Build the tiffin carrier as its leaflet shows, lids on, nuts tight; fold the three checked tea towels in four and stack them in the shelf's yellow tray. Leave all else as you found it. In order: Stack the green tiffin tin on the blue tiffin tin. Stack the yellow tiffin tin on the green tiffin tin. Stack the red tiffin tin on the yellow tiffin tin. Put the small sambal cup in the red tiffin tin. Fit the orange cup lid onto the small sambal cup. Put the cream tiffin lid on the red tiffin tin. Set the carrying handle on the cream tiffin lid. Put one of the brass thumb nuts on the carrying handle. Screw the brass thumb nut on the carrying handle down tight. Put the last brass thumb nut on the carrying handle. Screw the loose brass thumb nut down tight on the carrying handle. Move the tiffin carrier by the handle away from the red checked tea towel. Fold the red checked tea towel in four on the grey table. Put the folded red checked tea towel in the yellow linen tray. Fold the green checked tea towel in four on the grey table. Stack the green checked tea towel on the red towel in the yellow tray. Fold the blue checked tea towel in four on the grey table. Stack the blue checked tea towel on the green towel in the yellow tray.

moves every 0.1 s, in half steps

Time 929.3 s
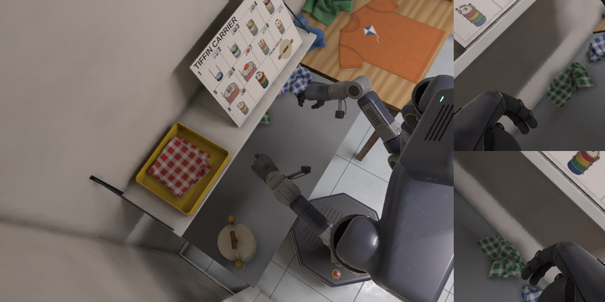C569 R539810408480598507408479532032t515523624i524570625m507570625r490540566l479539559e615795341 L494810345490598518550521416033t515477624i524429625m507429625r490460566l479461559e561795262

R501552497e502542499 L501552497e506540498
R502542499e500542500 L503544498e502540499
R502538499e498542501 L502538499e500540500
R502536499e499542503 L502536499e498542501
R502540499e499542503 L502538499e497542499
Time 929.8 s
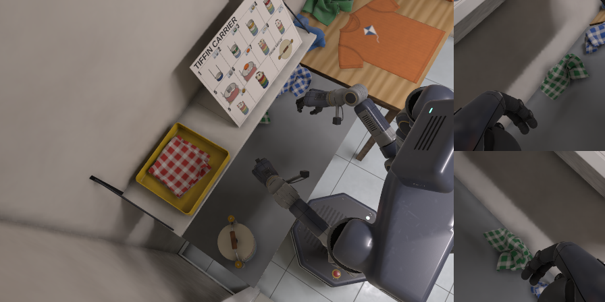C569 R539824408480598507408479532032t515523624i524570625m507570625r490540566l479539559e615806340 L494824345490598518550521416033t515477624i524429625m507429625r490460566l479461559e562806262

R501540497e498542501 L502540499e497542499
R501538497e497542502 L501538497e497542499
R502528499e494542506 L501528497e491544501
R502514499e494528506 L502514499e491528501
hold
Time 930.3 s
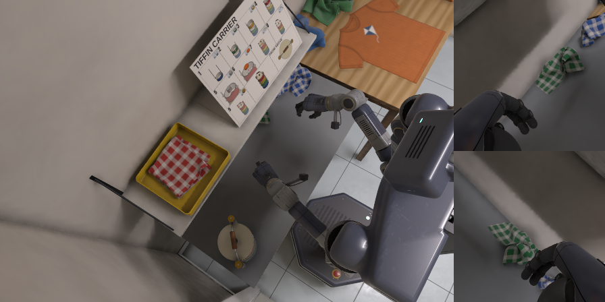C569 R538833408480598507408479532032t515523624i524570625m507570625r490540566l479539559e615817341 L494833345490598518550521416033t515477624i524429625m507429625r490460566l479461559e561817262

hold
hold
hold
hold
R502506499 L501506497
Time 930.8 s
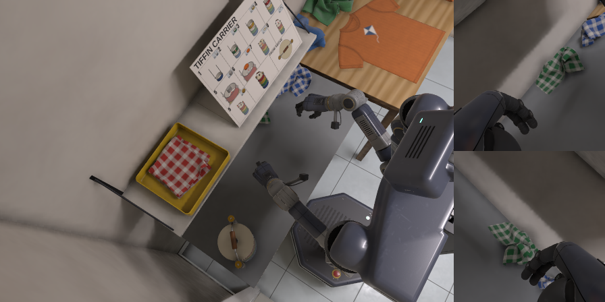C569 R538833408480598507408479532032t515523624i524570625m507570625r490540566l479539559e615817341 L494833345489598518550521416033t515477624i524429625m507429625r490460566l479461559e561817262

R502518499e499518503 L501518497e500518500
R501534497e499538503 L502534499e497538499
R501546497e498546501 L502546499e498546501
R502552499e502542499 L500552500e506542501
R502548499e502540499 L502550499e504540499
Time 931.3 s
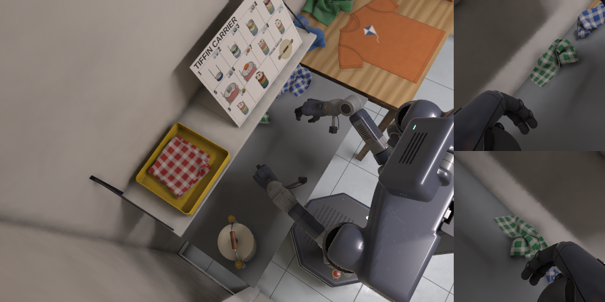C569 R538845408480598507408479532032t515523624i524570625m507570625r490540566l479539559e615825341 L494845345490598518550521416033t515477624i524429625m507429625r490460566l479461559e562825262

R502540499e498540501 L502540499e500540500
R502536499e497542502 L501536497e498540501
R502536499e498542504 L501536497e497542499
R502528499e496544505 L502528499e493544500
R501514497e496528505 L502514499e491528501
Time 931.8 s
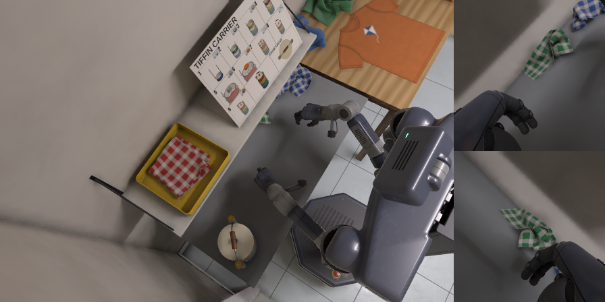C569 R539854408480598507408479532032t515523624i524570625m507570625r490540566l479539559e615837341 L494854345489598518550521416033t515477624i524429625m507429625r490460566l479461559e561837262

Re498508504 Le496508501
hold
R502500499
hold
L500500500
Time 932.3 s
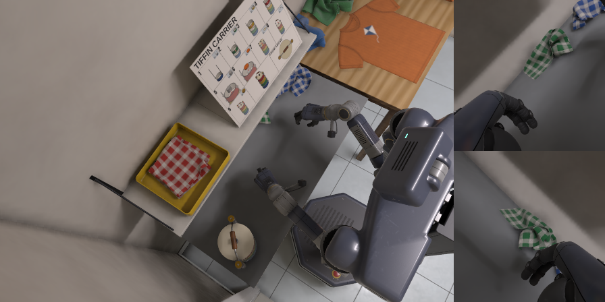C569 R538854408480598507408479532032t515523624i524570625m507570625r490540566l479539559e615838341 L494854345489598518550521416033t515477624i524429625m507429625r490460566l479461559e561838262

R496500501497502499500 L494500506
R489500502496506501500 L491500516499500498500
R480500506492510503500 L484500527498500497500
R475498509489512505500 L478500536499500496500i500501500m500501500
R471498510486514504500 L473500547498500494500t500497500m500502500
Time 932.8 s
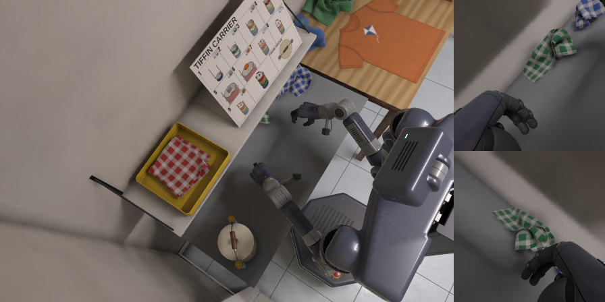C569 R533854410478598501411480541032t515523624i524570625m507570625r490540566l479539559e612839344 L490854352492598517551518416032t515477624i524430625m507430625r490460566l479461559e549839262

R469498511484516506500 L469500554498502494500t500500501m500501500
R469498511484516506500 L465500556498502494500
R471498510486516504500 L468500557498500494500t500501500
R471500510486516504500t500503500i500498500m499498500r500500499 L468500557498500494500
R471500510484518506500t500500501i500499500m499500500r499500500 L468500557501500494500
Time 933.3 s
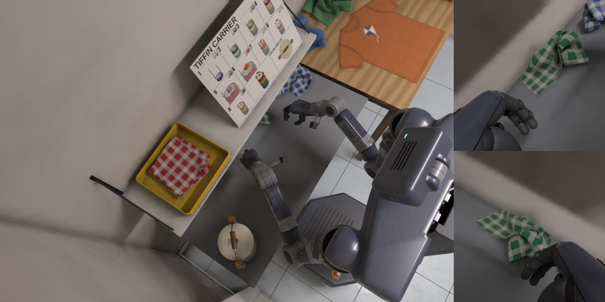C569 R524854413473596491420483557030t515525624i524569625m506569625r490540566l479539559e607839350 L481855368499599514551513415031t515476624i524430625m506431625r490460566l479461559e521835269

R470498513484518506500t500504500i500498500m500498500r500500499 L468500557501500494500
R469498511486516504500t500499500i500501500m500501500r500500501 L467500555498502494500
R469498511486516504500 L470500556498502494500
R469498511484516506500m500501500 L473502557498500494500
R469500508484516506500 L476504554497500495500
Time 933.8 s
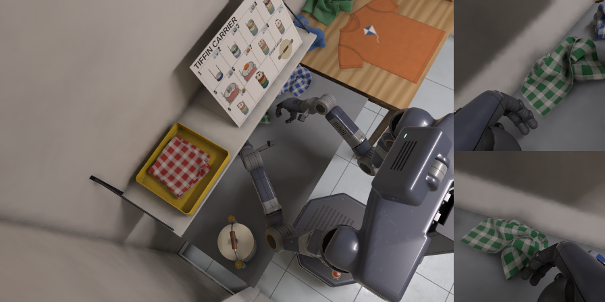C569 R515854416467592481431490571031t515524624i524570625m506570625r490540567l479539559e601839356 L472856384505599512551507414031t515476624i524430625m507431625r490460566l479461559e506826281

R467502508486516504500 L479506555498500497500
R464504507487516506500r500500499 L482506555498500497500
R463506505486516507500 L485508553495500496500
R459508503486516507500 L487508552495500496500
R459510503487516506500 L487510552498500497500
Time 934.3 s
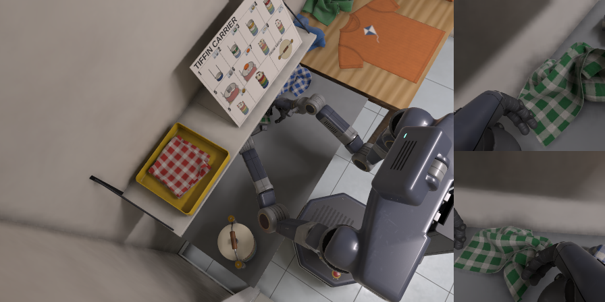C569 R505855418459588475442496581031t515524624i524570625m506570625r490540566l479539559e596839360 L468858398509599507551502414031t515476624i524430625m507431625r490460566l479461559e500815297

R468518502489514505500 L490516540499500498500
R478526503492510503500 L494524523497498499500
R490530499496506501500 L497526509
R498530497498502501500 L501524502
R501526497 L501522497
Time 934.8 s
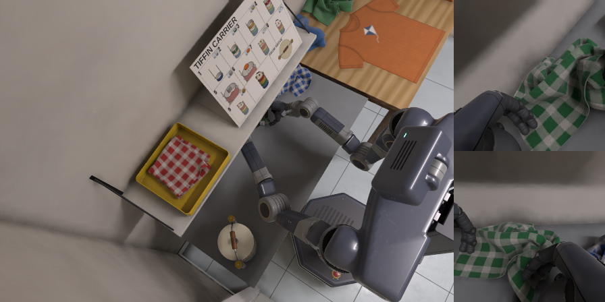C569 R499863419455585472448500586031t515524624i524570625m506570625r490540566l479539559e594838361 L467865405510599506552499414031t515476624i524430625m507431625r490460566l479461559e501810306

R502520499 L502518496
R502516499 L501512497
R502512499 L501508497
L501504497
L502504496
hold
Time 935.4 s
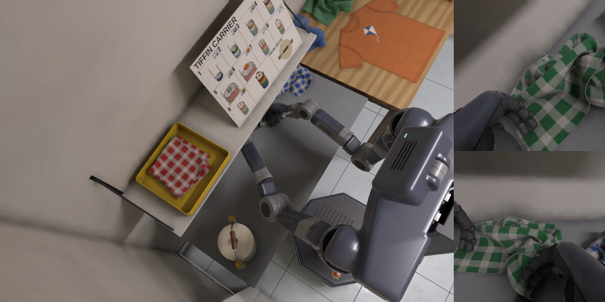C569 R500867419455585473448500586031t515524624i524570625m506570625r490540566l479539559e595838360 L466867405510599506552500414031t515476624i524430625m506432625r490460566l479461559e502810306

Lm500498501
Rt500502500i500498500m500498500 Lt500498500i500502500m500501501
Rt500504500i500495500m500495500 Lt500495500i500504500m500504501
Li500504500
Rt500503500i500495500m500495500 Lt500496500i500504500m500504500
R501500497t500503500i500495500m500495500 Lt500496500i500504500m500504500
Rt500503500i500495500m500495500 Li500504500m500504500
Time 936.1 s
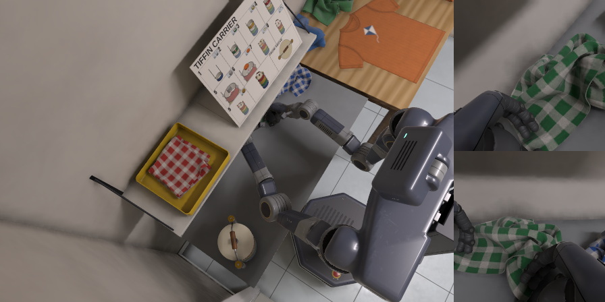C569 R500867419455585473448500586021t515528624i524564625m506564625r490540566l479539559e595838360 L466867405510599506552500414021t515471624i524435625m506437625r490460566l479461559e502810306

Rt500503500i500495500m500495500 Lt500496500i500504500m500504501
Rt500503500i500495500m500495500 Lt500496500i500504500m500503501
Rt500504500i500495500m500495500 Lt500496500i500505500m500503501
Ri500495500m500495500 Lt500496500i500505500m500504501
Rt500504500i500495500m500495500 Lt500496500i500505500m500504501
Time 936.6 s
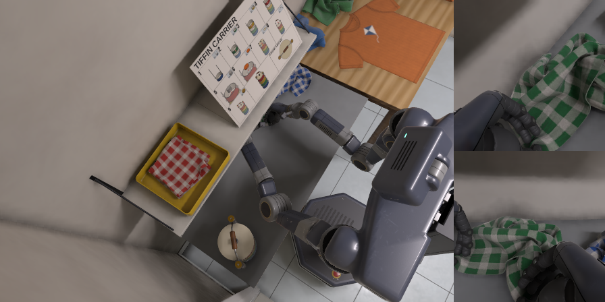C569 R500867419455585473448500586009t515533624i524556626m507557625r490540566l479539559e595838360 L466867405510599506552500414008t515466624i524442625m506443625r490460566l479461559e502810306

Rt500504500i500495500m500495500 Lt500496500i500505500m500504501
Rt499504500i500494499m500495500 Lt500496500i500505500m500504500
Rt499504500i500494499m500495500 Lt500495500i500506500m500505500
Rt500504500m500495500 Lt500494500i500506499m500505500
Rt500504500 Lt500495499m500501500
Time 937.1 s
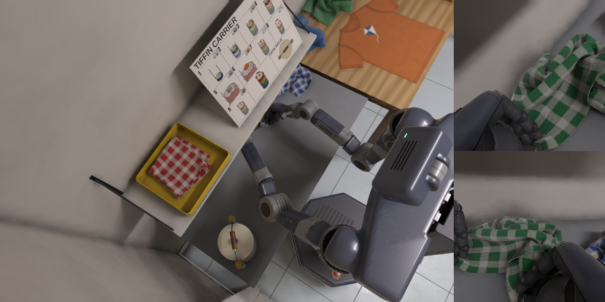C569 R500867419455585473448500586000t515538624i524548625m507549625r490540566l479539559e595838360 L466867405510599506552500414000t515464626i524449626m507449626r490460566l479461559e502810306

Rt500505500 Lt500488496i498506498m499505498l500500499
Rt500506500 Lt501479493i497509497m499509496r500500497l501500498
Rt500507500 Lt502473489i496511495m499512494l501500497
Rt500508499 L501506494r500500497
Rt501510496i498496498m499495498 Lt502473489i496510496r500500497l501499497
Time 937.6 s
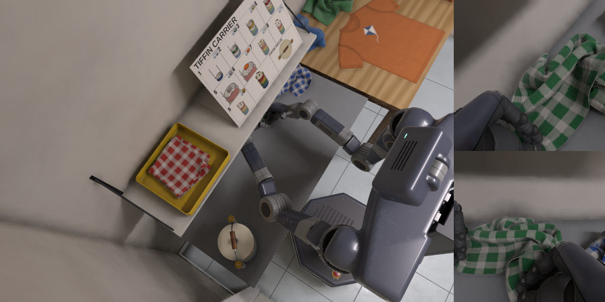C569 R500867419455585473448500586000t515540626i524548625m507548626r490540566l479539559e595838360 L466867405510599506552500414000t515463625i524453625m508450625r490460563l479461557e502810306

Rt501520493i497492497m498491496r500500497l500500498 Lr500500497
Rt502526489i496488495m498488493l501500497 Ll500500498
Rr500500497 Lr500500497l500500498
R502504499r500500497l501501498 Ll500500498
Ri495492496r500500497l501500498 Lr500499497l500499498
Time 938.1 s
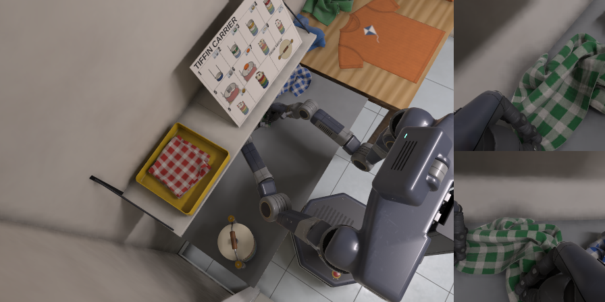C569 R499866419455585473448500586000t515544625i525545624m505547625r490540562l479540556e595838360 L466867405510599506552500414000t515462625i522452625m508450625r490460559l479460553e502810306

Rr500500497l500500498 L501508494i498510495
Rr500500497l500500498 Ll500499499
R502504499l500500498 Lr499499499l500499499
Rr500501497l500501498
Rl500501498 Lr499499499l500499499
Lr500498499
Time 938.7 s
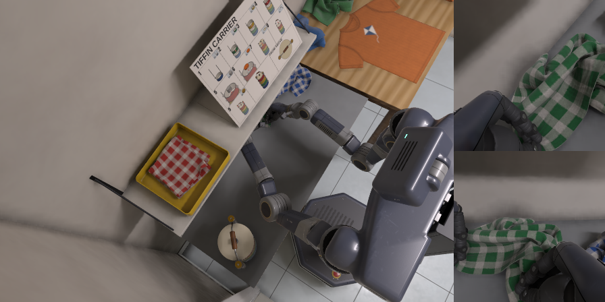C569 R499867419455585473448500586000t515545625i525546624m505547625r490541557l478541552e595838360 L466867405510599506552500414000t515462625i522452625m508450625r490458556l478458551e502810306

Rr500501499l500501499
Rl500501499
Rr499502499
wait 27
R502498499t502522491 L501506494
R502494499t502516494i496494498m500493496r500500502l500499501 L502502492
R500488500t500499498i499504500m501506499r500499503l501499502 L502496492
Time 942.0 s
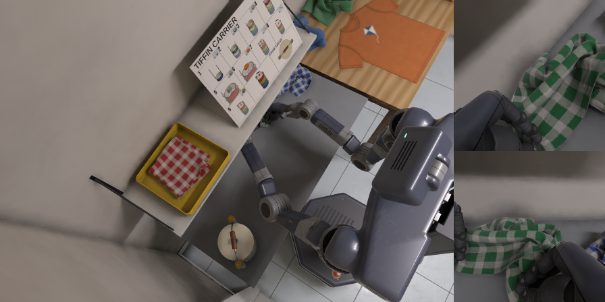C569 R500866419455585472448500586000t515544625i525548625m506548626r490542557l478541552e595838360 L466867405510599506552500414000t515462625i522452625m508450625r490457556l478458551e502810306

R499484498t500497500i500506501m501504500r500498508l501498507 L502490489
R501482497t500488500i499512501m500512500r500499505 L502484489
R502482496502500499500t500495500i500505500m500504500l500499505 L503482491e491496489
R503484498505498497500t500489500i499510500m500511500r500500502 L502482489
R501490497506496494500t500488500i500512500m500512500 L501482490
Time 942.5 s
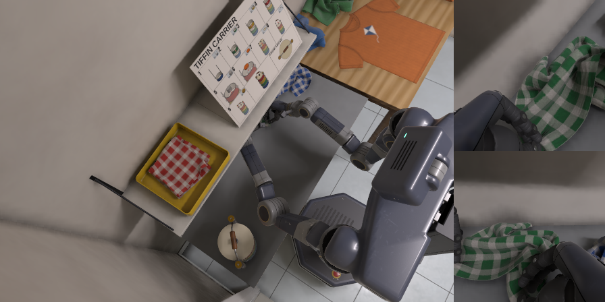C569 R500862419457586474447499585011t515534624i524560625m507560625r490541564l478539559e594838361 L467863403510599506552500414000t515462625i522452625m508450625r490457556l478458551e500811303

R501492497504496492500t500488500r500500502l501500501 L501484487
R501494497506496491500i500507500r500500502 L500484486502500499500
R501494497507496493500 L502486482
R501494497507496493500 L501486480
R502494496506496491500 L500490478499498498500
